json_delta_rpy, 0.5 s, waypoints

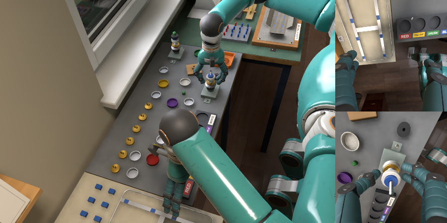R 472 8 72, 0 0 -100, -86 -50 0, 41, tips 0 -30 146, 12 28 147, -12 29 147. L 331 460 175, 0 0 -100, 0 -100 0, 126, tips 0 75 145, 12 -74 147, -12 -74 147. Base. Camera 154 717 834, 39 -51 -77, -86 -50 -11

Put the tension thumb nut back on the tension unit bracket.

{"right": {"position": {"x": 0.6, "y": -4.4, "z": 64.7}, "grip": 0.27, "thumb": {"thumb_x": 0.0, "thumb_y": 3.9, "thumb_z": -1.0}, "index": {"index_x": 0.0, "index_y": -2.9, "index_z": -1.0}, "middle": {"middle_x": 0.0, "middle_y": -2.8, "middle_z": -1.0}}, "left": {"position": {"x": -0.1, "y": 0.0, "z": 0.0}}, "base": {"forward": 0.0, "left": -0.1, "turn_left": 0.0}}
